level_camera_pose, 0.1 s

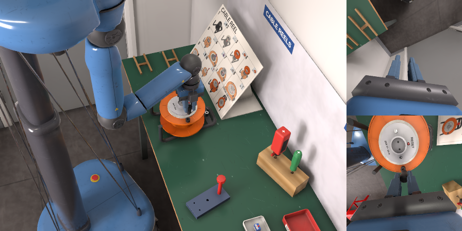R 62 1314 1143, 0 100 0, 95 0 30, 20. L -329 1290 1652, 5 99 14, -94 0 35, 24. Base. Camera 1496, 0 77 64, 100 0 0
R516829536500600500595500530020 L418822663505599514406500535024 B500500500

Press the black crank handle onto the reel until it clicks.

R515832535500600500595500531000
